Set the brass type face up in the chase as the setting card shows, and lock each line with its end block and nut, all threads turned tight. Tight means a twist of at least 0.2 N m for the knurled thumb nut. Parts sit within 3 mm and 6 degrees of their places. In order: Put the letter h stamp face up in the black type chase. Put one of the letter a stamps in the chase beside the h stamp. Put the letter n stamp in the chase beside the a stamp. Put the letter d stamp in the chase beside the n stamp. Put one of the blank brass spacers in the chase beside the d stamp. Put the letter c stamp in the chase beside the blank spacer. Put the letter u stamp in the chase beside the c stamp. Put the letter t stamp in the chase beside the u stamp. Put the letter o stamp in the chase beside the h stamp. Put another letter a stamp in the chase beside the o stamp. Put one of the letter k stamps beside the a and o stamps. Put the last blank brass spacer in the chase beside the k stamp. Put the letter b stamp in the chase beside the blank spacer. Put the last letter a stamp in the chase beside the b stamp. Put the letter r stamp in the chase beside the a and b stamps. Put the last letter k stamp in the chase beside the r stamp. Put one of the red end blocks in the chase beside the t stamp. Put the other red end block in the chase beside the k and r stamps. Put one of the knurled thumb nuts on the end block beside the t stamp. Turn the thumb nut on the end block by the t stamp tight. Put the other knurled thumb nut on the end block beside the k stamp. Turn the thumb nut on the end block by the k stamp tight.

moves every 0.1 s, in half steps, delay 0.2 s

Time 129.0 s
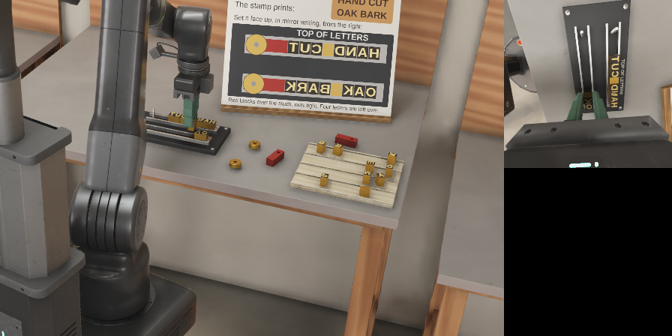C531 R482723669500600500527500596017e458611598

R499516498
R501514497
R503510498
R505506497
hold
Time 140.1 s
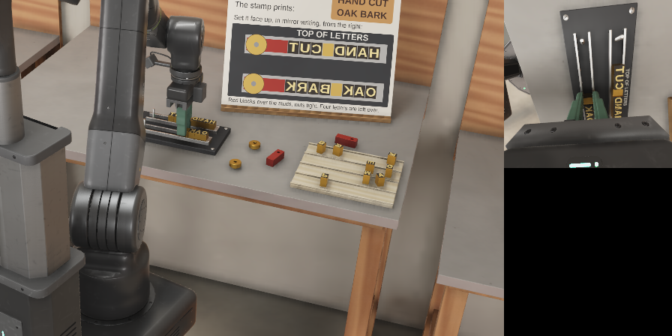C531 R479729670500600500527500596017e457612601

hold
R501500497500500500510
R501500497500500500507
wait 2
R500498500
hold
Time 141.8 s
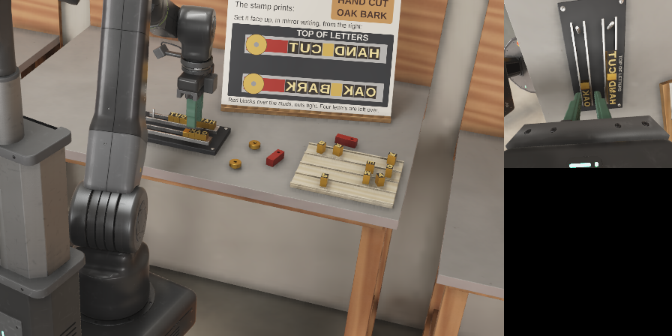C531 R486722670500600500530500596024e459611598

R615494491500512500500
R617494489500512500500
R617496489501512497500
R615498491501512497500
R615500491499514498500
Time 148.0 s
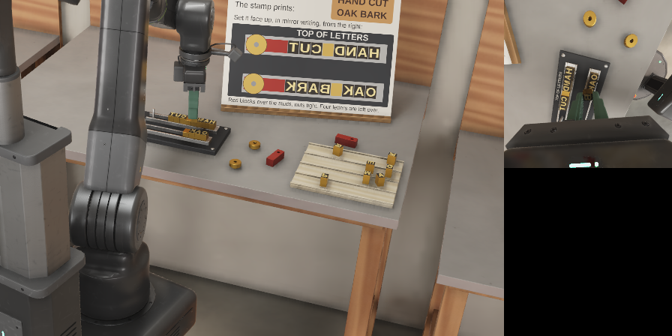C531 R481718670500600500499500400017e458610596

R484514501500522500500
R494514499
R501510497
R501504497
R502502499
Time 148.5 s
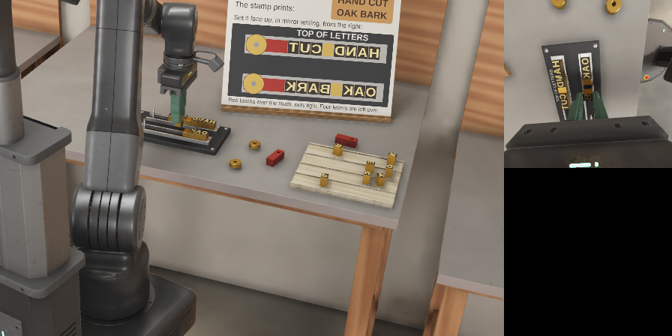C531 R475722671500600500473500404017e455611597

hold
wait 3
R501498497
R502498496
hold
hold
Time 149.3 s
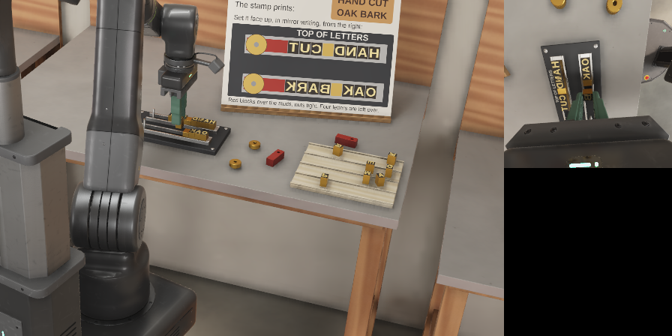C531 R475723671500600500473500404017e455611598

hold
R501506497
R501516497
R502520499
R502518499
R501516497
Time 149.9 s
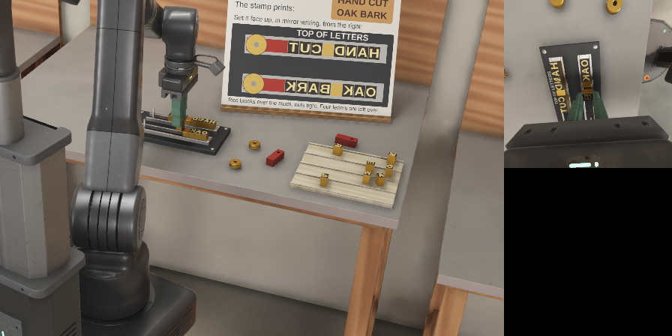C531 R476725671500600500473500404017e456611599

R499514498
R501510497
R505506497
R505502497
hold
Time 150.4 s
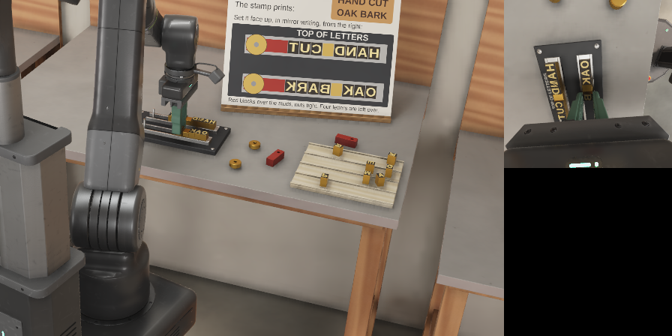C531 R476729671500600500473500404017e456612601

hold
R501500497500500500510
R501500497500500500507
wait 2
R500494500
R500486500
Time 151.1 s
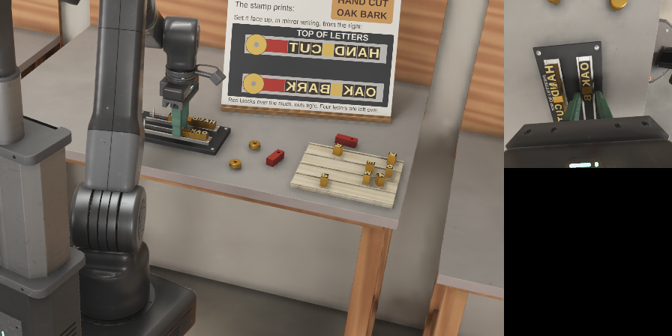C531 R476730670500600500473500404027e456612601

R501480497
R500474496
R508474495
R525480491500496500500
R552486481500492500500
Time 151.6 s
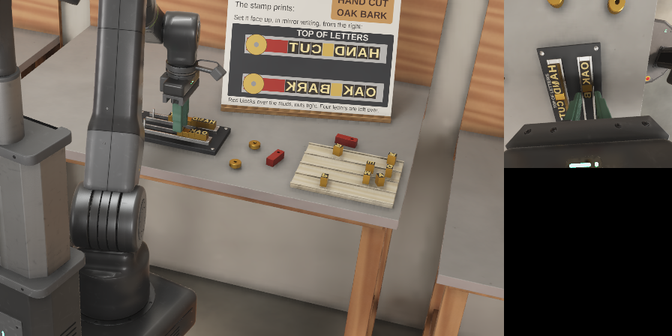C531 R476726670500600500473500404024e456612599

R580488473500488500500
R601490464500486500500
R614492460500486500500
R621492456500486500500
R623494455500486500500
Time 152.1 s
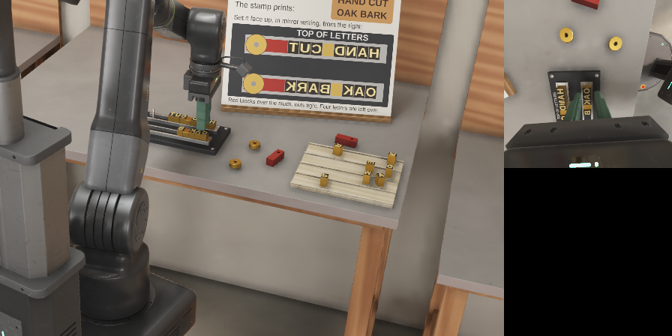C531 R492722665500600500481500402024e462610596

R622496457500486500500
R622496457501486497500
R622498457501486497500
R621498456499486498500
R622500457499486498500
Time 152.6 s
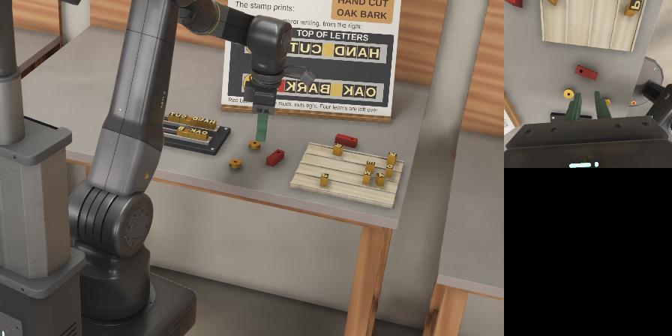C531 R525721655499600500494500400024e475612595

R622502457499484498500
R622504457499486498500
R620504457500486500500
R614504460500486500500
R608506462501486497500
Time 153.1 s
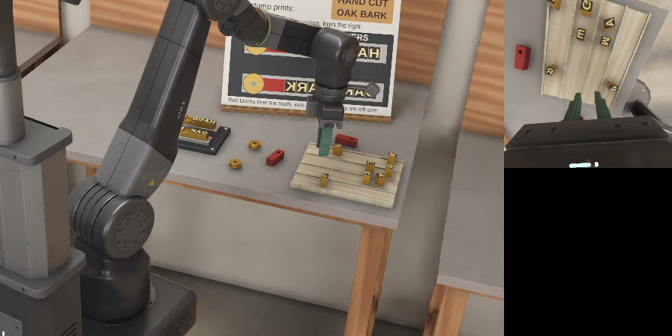C531 R558721644500600500508500400024e492618597

R588508467501488497500
R560508476499490498500
R533510488
R511510495
R500510500
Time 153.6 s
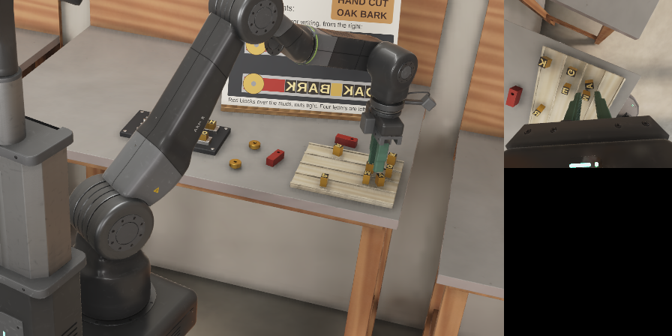C531 R584723635500600500519500402024e508627598

hold
R497502499
hold
R497498499
hold
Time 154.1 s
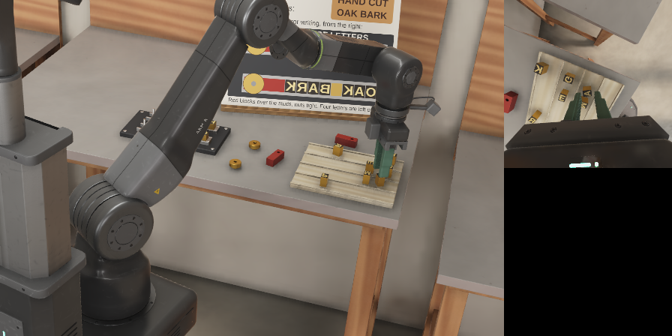C531 R586726634500600500520500402024e510628598

hold
hold
hold
R496498500
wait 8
R497506499500498500500
R497514499500496500500
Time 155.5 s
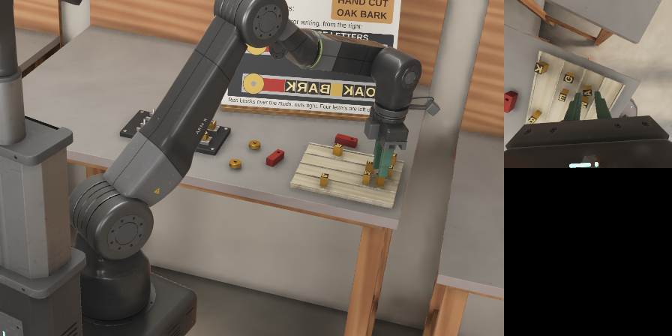C531 R585726634500600500520500402024e509628598

R497518499
R497516499
R497510499
R497506499500500500488
hold
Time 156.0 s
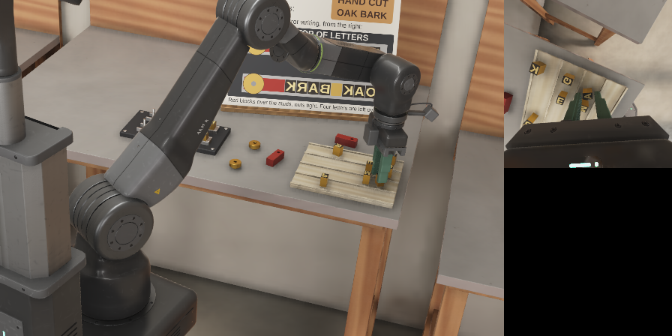C531 R585730634500600500522500402024e510629599

hold
hold
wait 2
R497496499502500499493
R497486499502500499504
R497474499
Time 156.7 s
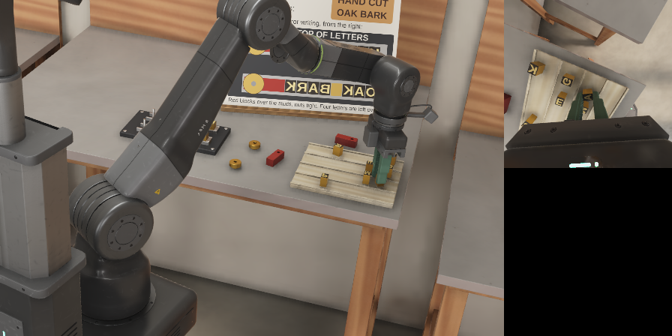C531 R585730634500600500522500402017e511630599

R497462499
R496458500
R482464505500502500500
R460476511500504500500
R429482522500510500500
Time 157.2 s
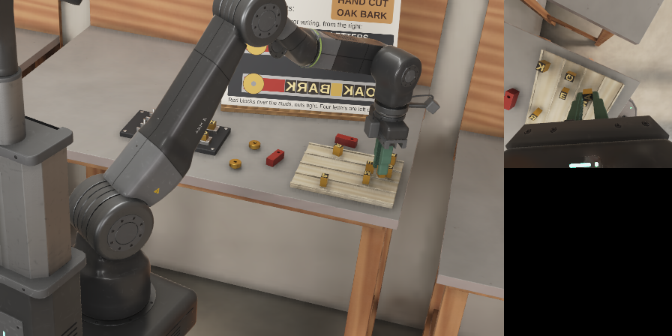C531 R585724635500600500522500402017e508627598

R403484531500514500500
R384484538500514500500
R374486540498514501500
R370488543500516500500
R370492543501516502500
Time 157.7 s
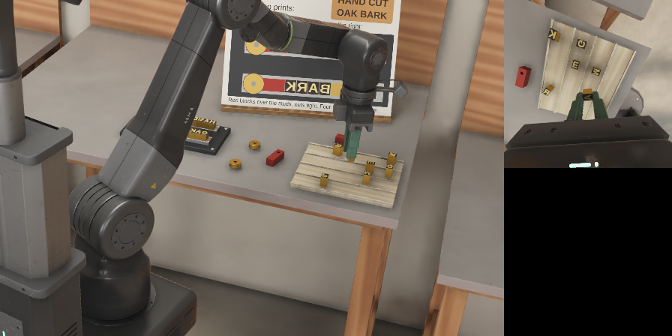C531 R565719641500600500513500401017e495619596

R372492541501514502500
R372494541501514502500
R370496543500514500500
R372498541500516500500
R372500541501516502500
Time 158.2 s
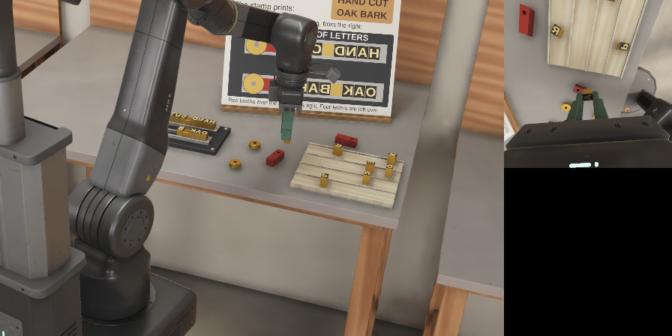C531 R531717652500600500499500400017e476612594

R372500541501514502500
R372502541501514502500
R373504543501514502500
R381506540501516502500
R394508535501514502500
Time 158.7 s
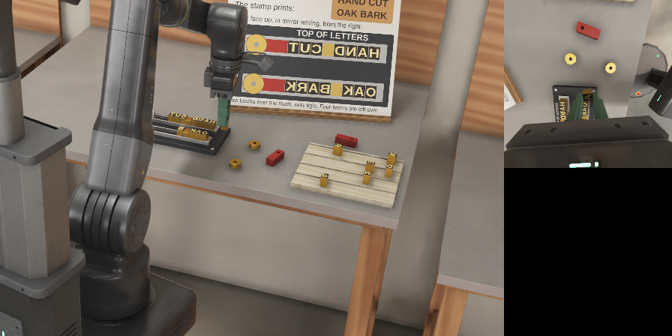C531 R497717663501600500485500401017e463609593

R422510526501512502500
R449512516
R475514509500504500500
R492514503
R500510500
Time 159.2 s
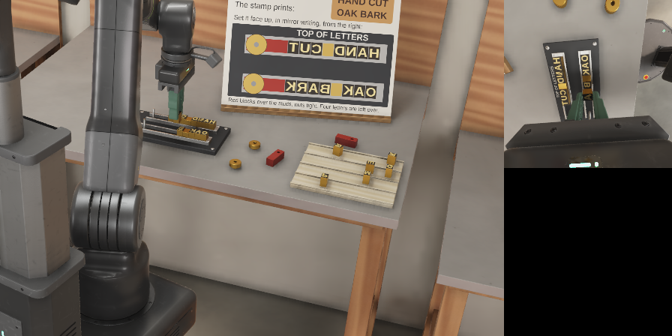C531 R473720671500600500474500403017e455610596

R503506498
hold
hold
R499498498
hold
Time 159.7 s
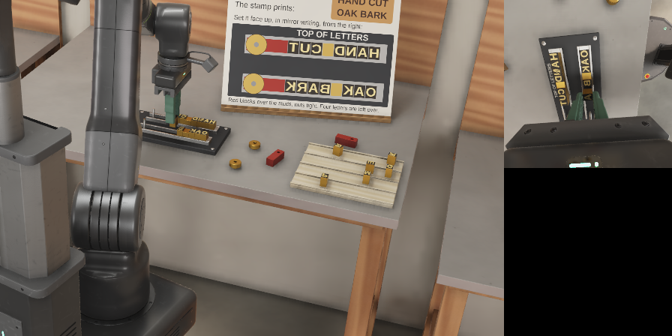C531 R472723672500600500473500404017e454611598

hold
hold
R503498498
hold
R502498496
hold
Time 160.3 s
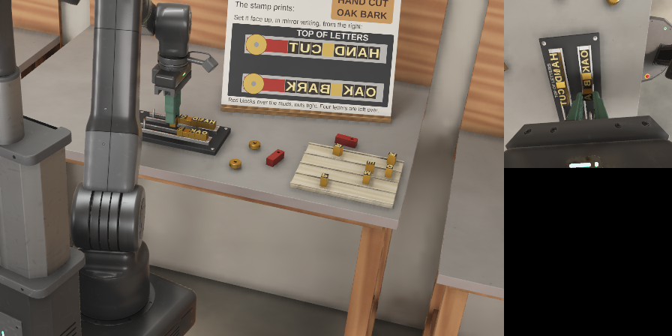C531 R472723672501600500473500404017e454611598

hold
hold
R502508499
R502516499
R501520497
R499518498
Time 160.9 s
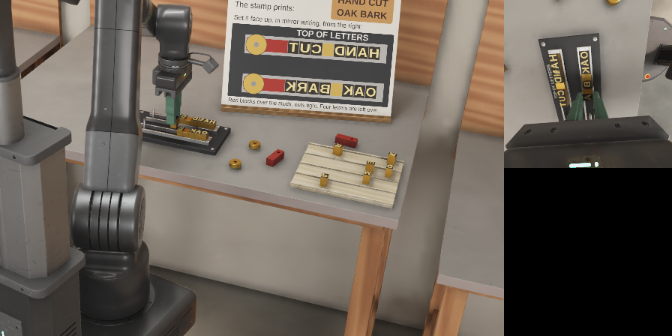C531 R472724672501600500473500404017e454611598

R499516498
R502514499
R503510498
R505506497
hold
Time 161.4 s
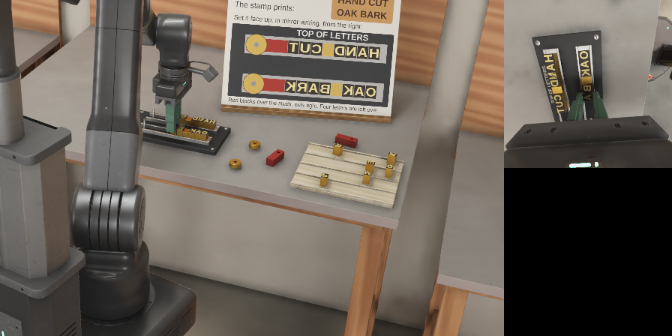C531 R472729672501600500473500404017e454612601

R501500497
hold
hold
R501500497500500500510
R501500497500500500507
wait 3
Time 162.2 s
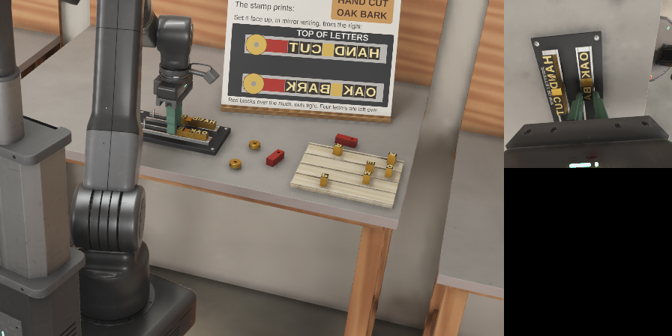C531 R473729672500600500473500404017e455613602

hold
R501494497
R501486497
R500478500
R500474500
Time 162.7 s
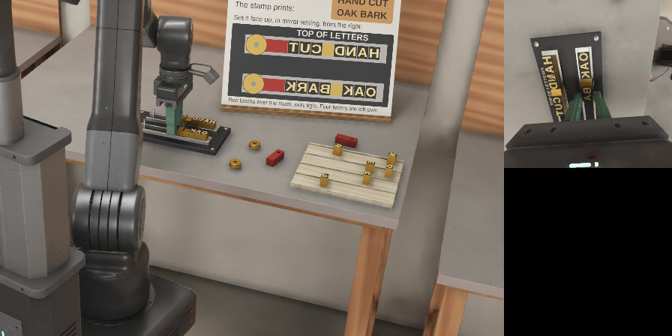C531 R473729671500600500473500404024e455613602

R510476496500496500500
R526480495500490500500
R551484494500480500500
R577488494500470500500
R599490491500464500500
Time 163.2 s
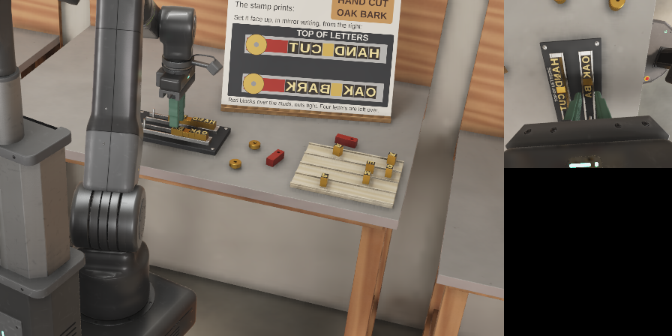C531 R475724671500600500477500403024e455611599

R614492489500460500500
R618492488500460500500
R618494488500460500500
R620496487500460500500
R620498487499460498500
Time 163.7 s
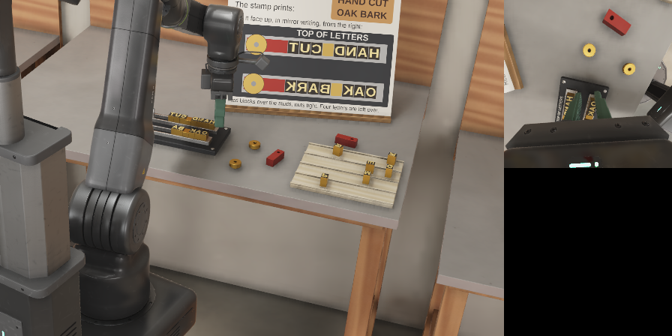C531 R501721670500600500509500400024e466613600

R618498488501460497500
R619498490502460499500
R618500488500462500500
R618504488499462498500
R614506489501460497500
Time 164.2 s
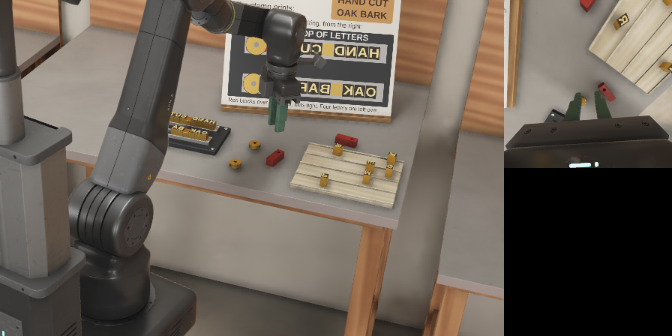C531 R533721667499600500544501410024e481618605

R607506489501460497500
R587508492499466498500
R561510494500474500500
R534512497502484499500
R511510498
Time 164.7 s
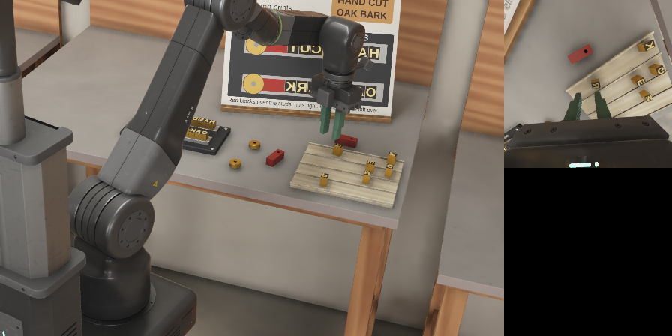C531 R563723665500600500572500431024e497628610

R500508500
R497506499
hold
hold
hold
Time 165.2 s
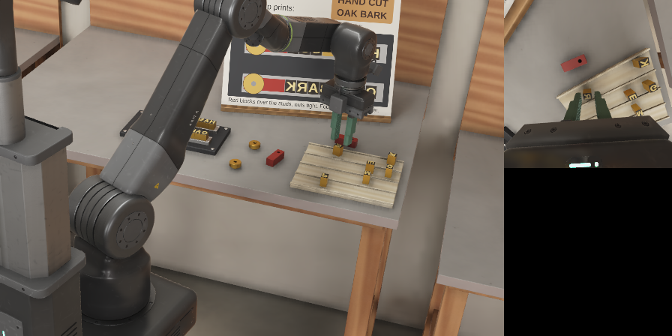C531 R567726665500600500577500436024e500630611

hold
R497498499
R496498500
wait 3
R497504499
R496508500500498500500
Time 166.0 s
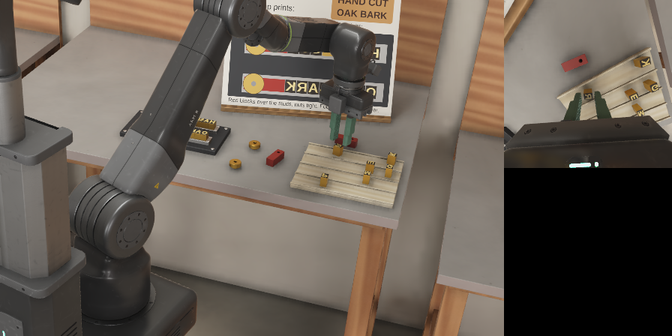C531 R567726665500600500577500436024e500630611

R496510500
R497508499
R499512498
R499514498
R499510498
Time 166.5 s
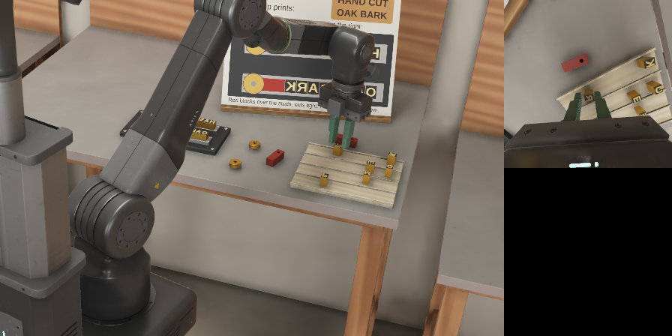C531 R566728665500600500577500437024e500631612

R499504498500500500488
hold
hold
hold
hold
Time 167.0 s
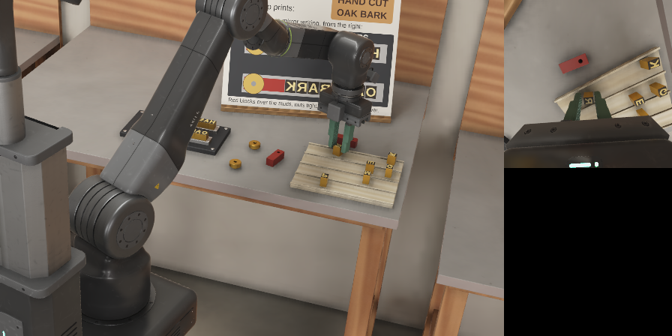C531 R566730665500600500577500437024e501631613

hold
R497496499
R497486499500500500493
R497476499500500500504
R499464498
R496458498500498500500
